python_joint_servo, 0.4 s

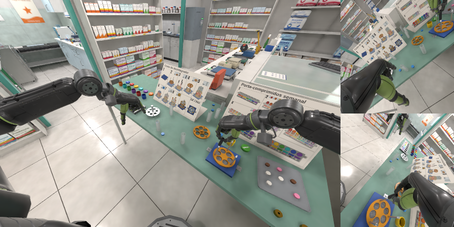R joints 87 59 -83 117 92 -57 -3, 438 -147 158, 2 1 -100, 50 87 2, 2, tips 15 34 124, 16 57 125, 7 44 66, -10 42 59, -21 40 54. L joints 95 72 -83 116 90 -63 11, 453 250 202, 0 0 -100, -82 58 0, 65, tips 15 7 124, 15 -101 125, 6 -43 74, -10 -40 66, -21 -39 59. Torso joints 456. Base. Camera 106 16 553, 74 14 -65, 19 -98 0
right.servo_j([1.518, 1.038, -1.445, 2.043, 1.599, -0.988, -0.053])
right.gripper.move(0.002)
right.move_thumb(0.015, 0.034, 0.124)
right.move_index(0.016, 0.057, 0.125)
right.move_middle(0.007, 0.044, 0.066)
right.move_ring(-0.010, 0.042, 0.059)
right.move_little(-0.021, 0.040, 0.054)
left.servo_j([1.663, 1.250, -1.455, 2.030, 1.572, -1.104, 0.194])
left.gripper.move(0.065)
left.move_thumb(0.015, 0.007, 0.124)
left.move_index(0.015, -0.101, 0.125)
left.move_middle(0.006, -0.043, 0.074)
left.move_ring(-0.010, -0.040, 0.066)
left.move_little(-0.021, -0.039, 0.059)
torso.move(0.456)
base.move(0.000, 0.000, 0.000)

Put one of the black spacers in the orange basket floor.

right.servo_j([1.499, 1.039, -1.452, 2.044, 1.582, -0.972, -0.056])
right.gripper.move(0.000)
right.move_thumb(0.016, 0.038, 0.123)
right.move_index(0.017, 0.053, 0.123)
right.move_little(-0.021, 0.041, 0.053)
left.gripper.move(0.064)
left.move_index(0.015, -0.102, 0.124)
left.move_middle(0.006, -0.043, 0.075)
